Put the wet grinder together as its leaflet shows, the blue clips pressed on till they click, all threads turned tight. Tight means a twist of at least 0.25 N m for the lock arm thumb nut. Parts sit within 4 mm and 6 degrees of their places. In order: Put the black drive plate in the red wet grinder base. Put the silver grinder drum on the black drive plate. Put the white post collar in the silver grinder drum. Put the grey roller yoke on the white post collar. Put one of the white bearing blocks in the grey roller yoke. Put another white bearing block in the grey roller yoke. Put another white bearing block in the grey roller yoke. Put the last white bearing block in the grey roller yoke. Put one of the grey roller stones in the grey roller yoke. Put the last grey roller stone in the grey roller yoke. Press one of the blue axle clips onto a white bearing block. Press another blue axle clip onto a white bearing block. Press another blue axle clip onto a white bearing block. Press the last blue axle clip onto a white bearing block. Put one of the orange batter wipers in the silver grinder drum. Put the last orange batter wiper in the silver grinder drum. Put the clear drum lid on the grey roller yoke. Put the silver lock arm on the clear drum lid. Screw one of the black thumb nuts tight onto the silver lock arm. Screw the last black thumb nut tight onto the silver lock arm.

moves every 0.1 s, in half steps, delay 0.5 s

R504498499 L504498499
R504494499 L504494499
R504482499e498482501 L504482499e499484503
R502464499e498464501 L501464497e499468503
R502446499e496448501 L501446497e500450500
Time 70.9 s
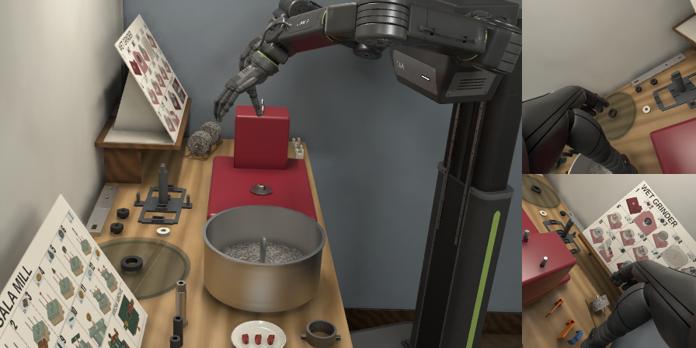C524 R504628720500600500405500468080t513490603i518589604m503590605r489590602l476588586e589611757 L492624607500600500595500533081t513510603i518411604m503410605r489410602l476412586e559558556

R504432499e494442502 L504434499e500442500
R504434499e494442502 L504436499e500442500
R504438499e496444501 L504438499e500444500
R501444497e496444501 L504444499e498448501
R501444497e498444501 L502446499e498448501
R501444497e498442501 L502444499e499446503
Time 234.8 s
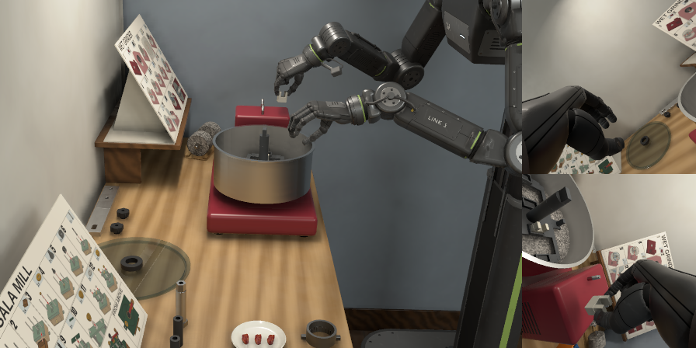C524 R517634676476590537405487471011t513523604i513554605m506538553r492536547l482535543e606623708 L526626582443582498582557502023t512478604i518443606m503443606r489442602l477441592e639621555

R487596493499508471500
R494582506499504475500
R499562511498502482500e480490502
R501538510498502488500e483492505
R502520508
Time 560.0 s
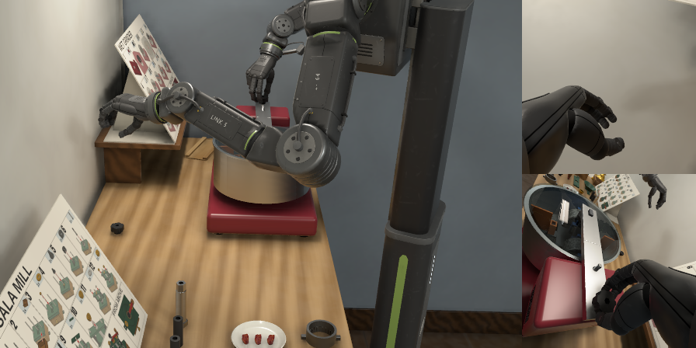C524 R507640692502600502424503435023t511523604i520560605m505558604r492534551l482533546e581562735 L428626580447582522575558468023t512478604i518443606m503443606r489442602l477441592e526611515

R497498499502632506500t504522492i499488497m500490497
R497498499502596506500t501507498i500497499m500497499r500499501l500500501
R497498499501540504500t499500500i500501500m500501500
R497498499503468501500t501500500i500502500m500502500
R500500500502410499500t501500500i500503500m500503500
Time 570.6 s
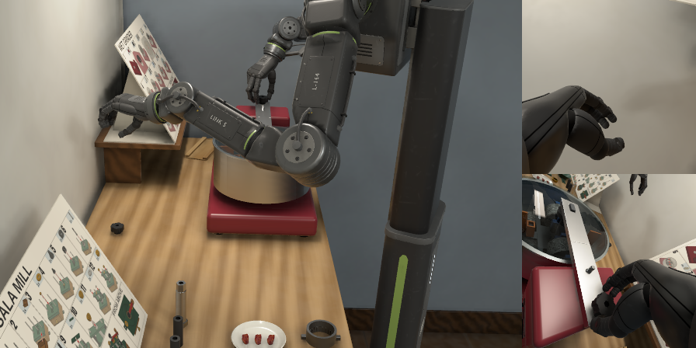C524 R506640692501600499428500430038t513514604i520565605m505565605r492534556l482533550e594597718 L428626580447582522575557468023t512478604i518443606m503443606r489442602l477441592e525611515

hold
R501480497t500498500i500502500m500502500e498482515
R501462497501500504500t500497500i500503500m500503500e503468529
R504456499506500513500e517464526
R506462498510500524500
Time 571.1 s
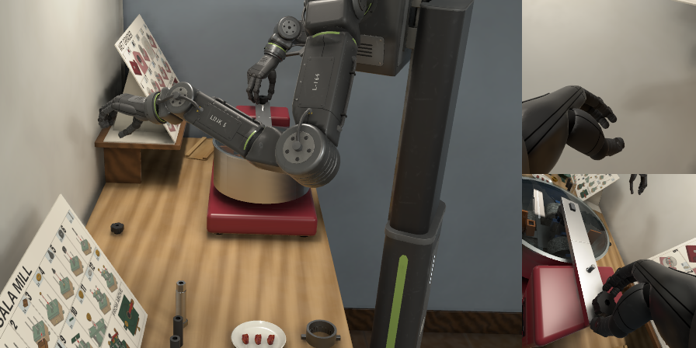C524 R507640692501600500428500431038t513514604i520565605m505565605r492534556l482533550e594605712 L428626580447582522575557468023t512478604i518443606m503443606r489442602l477441592e525611515

R508470498513500534500
R507474496516500537500
R507476496516500539500
R507478496516500537500
R506482498514500531500
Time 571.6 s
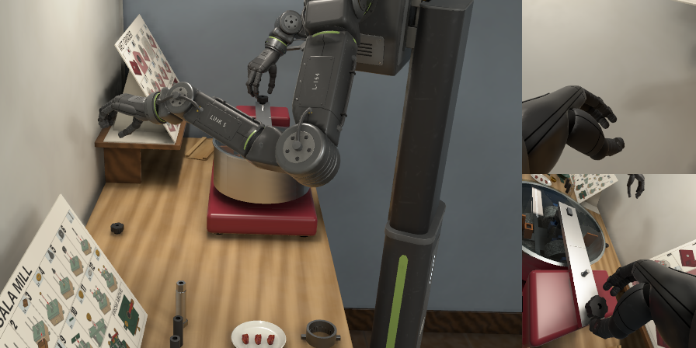C524 R506634692495600502428498431043t513511604i520567605m505568605r492534556l482533550e597600715 L428626581447582522575557468023t512478604i518443606m503443606r489442602l477441592e526611515

R506486498510500526500
R504488499508500520500
R504492499507500515500
hold
hold
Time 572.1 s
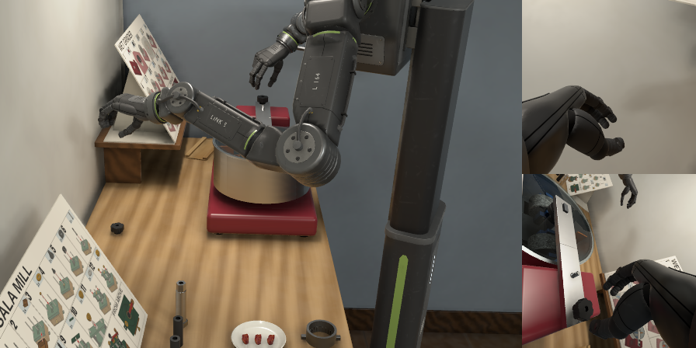C524 R507629692470594513430487430044t513511604i520567605m505568605r492534556l482533550e608598712 L428626580447582522575558468023t512478604i518443606m503443606r489442602l477441592e525611515

hold
R501498497
hold
hold
B500500502
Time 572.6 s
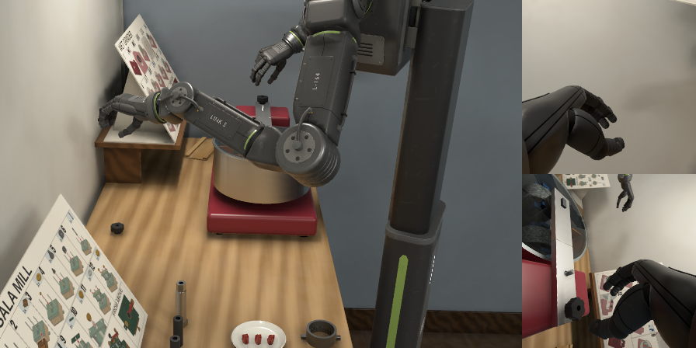C524 R507628692461590517431483429044t513511604i520567605m505568605r492534556l482533550e612598709 L428626580447582522575557468023t512478604i518443606m503443606r489442602l477441592e525611515

B500502510
B500504521
B500507532
B500509542
B500511551
B500512559
B499513567
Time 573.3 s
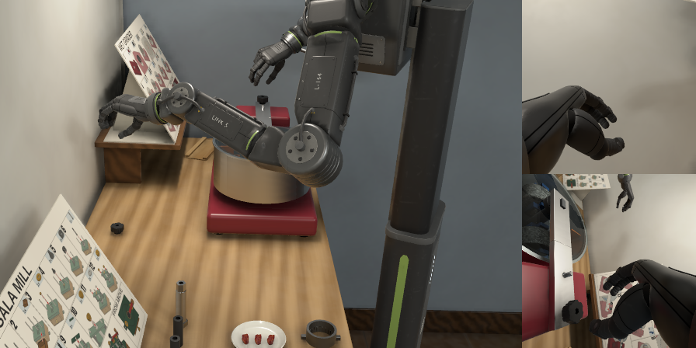C524 R504628689460590516433483427044t513511604i520567605m505568605r492534556l482533550e608598710 L429626576446582520576557470023t512478604i518443606m503443606r489442602l477441592e528611513

B499515573
B499516577
B500516580
B500516581
B499517581
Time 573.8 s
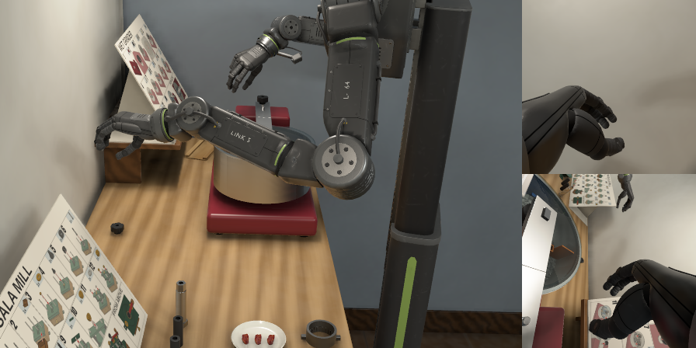C524 R484628665458590506451483414044t513511604i520567605m505568605r492534556l482533550e585598709 L436626538443582508581557488023t512478604i518443606m503443606r489442602l477441592e545611500

B499516579
B499515576
B500514571
B500514565
B500512557
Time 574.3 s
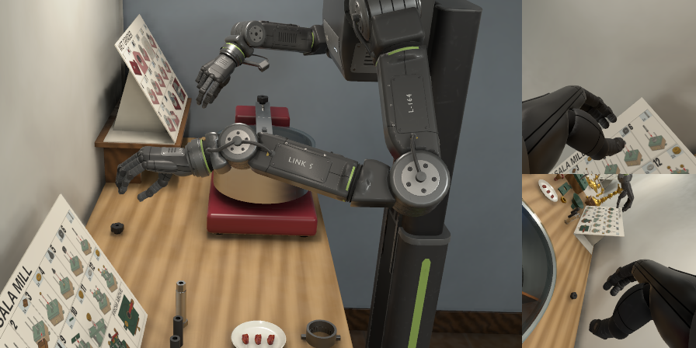C524 R469628632458590495476483404044t513511604i520567605m505568605r492534556l482533550e551598699 L456626496443582493581557510023t512478604i518443606m503443606r489442602l477441592e574610488

R501500502 B499510548
B500508539
B500506529
B500503518
hold
